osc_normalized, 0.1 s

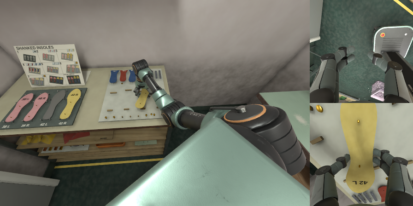R 599 -302 898, 1 -1 -100, 79 61 0, 52, tips 0 -35 145, 12 34 146, -12 35 146. L 207 290 774, -3 13 -99, -11 -99 -12, 30, tips 0 24 145, 12 -23 147, -12 -23 147. Base. Head -36 52. Camera 113 -44 1512, 50 -36 -79, -59 -81 0

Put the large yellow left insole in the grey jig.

[0.029, 0.053, 0.001, 0.002, -0.006, -0.063, 0.41, 0.000, 0.000, 0.000, 0.000, 0.000, 0.000, 0.000, 0.000, 0.000, 0.001, 0.002, -0.001, 0.000, 0.000, 0.000, 0.52, 0.000, 0.000, 0.000, 0.000, 0.000, 0.000, 0.000, 0.000, 0.000, 0.000, 0.000, 0.000, 0.000, 0.000]
